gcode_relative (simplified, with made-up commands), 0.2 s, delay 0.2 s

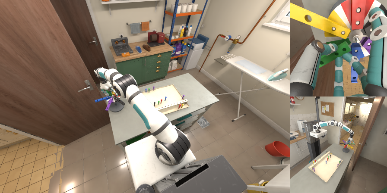R 746 244 200, 2 1 -100, -50 86 0, 17, tips 0 -17 146, 90 -29 145, 9 13 145, -9 13 145, -89 -29 145. Base. Camera 15 159 932, 58 -25 -78, -39 -92 0

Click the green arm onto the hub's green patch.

G91 G1 X0.0 Y0.0 Z0.0 A0.0 B0.0 C0.0 S13.3
M100 (middle) 1.3 -0.4 0.9
M100 (ring) -2.1 -0.4 0.7
